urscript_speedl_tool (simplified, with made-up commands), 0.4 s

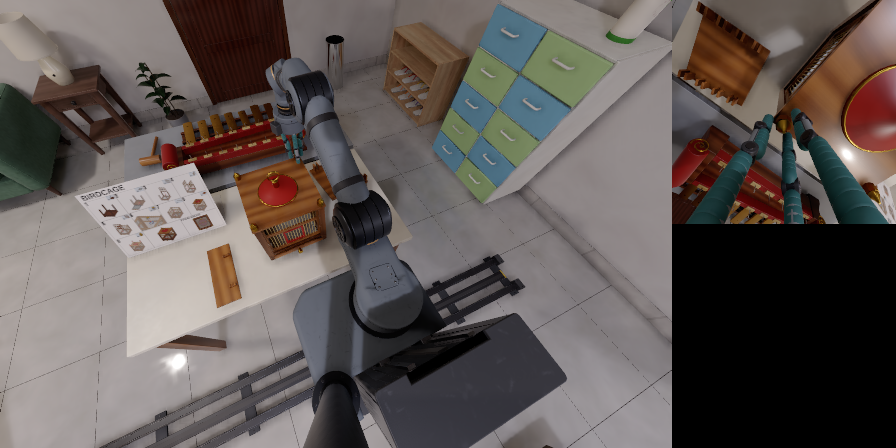R -157 676 696, -1 100 -1, 32 -1 -95, 34. Base. Camera 963, 0 87 50, 100 0 0

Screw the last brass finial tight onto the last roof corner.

speedl(in_tool([-0.001, -0.001, 0.001, 0.01, 0.00, -1.71]), a=5)
rq_move(228)
set_base([0.000, 0.000, 0.000])
